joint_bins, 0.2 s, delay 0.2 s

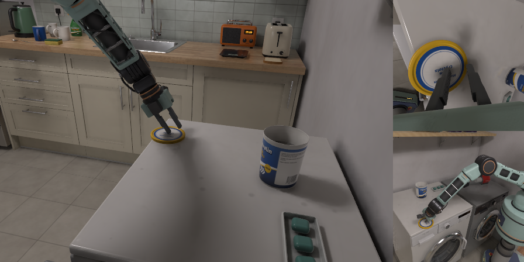R joints -14 65 9 73 118 -37 12, 755 141 19, 43 -31 -85, 69 -51 52, 29. Torso joints 219. Camera 368 -558 415, 50 75 -44, 84 -54 4

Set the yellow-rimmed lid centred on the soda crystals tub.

128 128 128 128 128 128 128 96 128
